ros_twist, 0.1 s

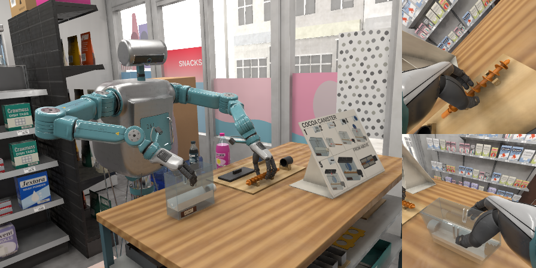R 509 -282 120, 11 54 -83, 98 -21 0, 58, tips 15 11 124, 20 84 125, 4 84 125. L 636 80 36, 0 0 -100, -98 22 0, 30, tips 15 -25 124, 21 -68 125, 4 -71 125. Base. Camera 1152 -1108 493, -56 81 -21, 83 56 -5

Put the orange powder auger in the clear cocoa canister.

right_twist: {linear: {x: 0.000, y: 0.000, z: 0.000}, angular: {x: 0.00, y: 0.00, z: 0.00}}
right_gripper: {position: 0.043}
right_thumb: {thumb_x: 0.000, thumb_y: 0.000, thumb_z: 0.000}
right_index: {index_x: 0.000, index_y: 0.000, index_z: 0.000}
right_middle: {middle_x: 0.000, middle_y: 0.000, middle_z: 0.000}
left_twist: {linear: {x: 0.000, y: 0.000, z: 0.000}, angular: {x: 0.00, y: 0.00, z: 0.00}}
left_gripper: {position: 0.012}
left_thumb: {thumb_x: 0.000, thumb_y: -0.025, thumb_z: 0.000}
left_index: {index_x: 0.000, index_y: 0.000, index_z: 0.000}
left_middle: {middle_x: 0.000, middle_y: 0.028, middle_z: 0.000}
cmd_vel: {linear: {x: 0.000, y: 0.000}, angular: {z: 0.00}}
